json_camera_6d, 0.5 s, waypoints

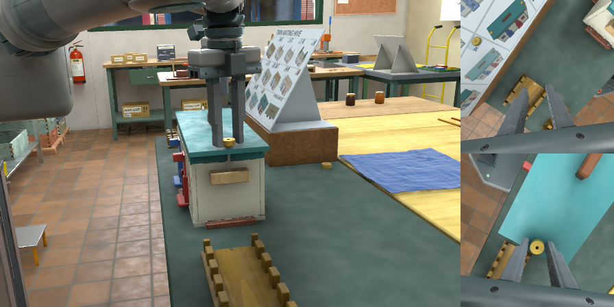R -4 -29 819, 4 96 28, 84 -18 51, 34. L -30 -199 1376, 3 96 29, -55 26 -79, 33. Base. Camera 393, -3 -96 -29
{"right": {"position": [-0.004, -0.029, 0.819], "rotation": [-0.535, -0.222, 0.815, 0.844, -0.181, 0.505], "gripper": 0.034}, "left": {"position": [-0.030, -0.199, 1.376], "rotation": [0.832, 0.133, -0.538, -0.553, 0.256, -0.793], "gripper": 0.033}, "base": [0.000, 0.000, 0.000]}

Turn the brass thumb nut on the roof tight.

{"right": {"position": [-0.004, -0.029, 0.820], "rotation": [-0.974, 0.097, -0.204, -0.223, -0.278, 0.934], "gripper": 0.034}, "left": {"position": [-0.030, -0.199, 1.376], "rotation": [0.832, 0.133, -0.538, -0.553, 0.256, -0.793], "gripper": 0.033}, "base": [0.000, 0.000, 0.000]}
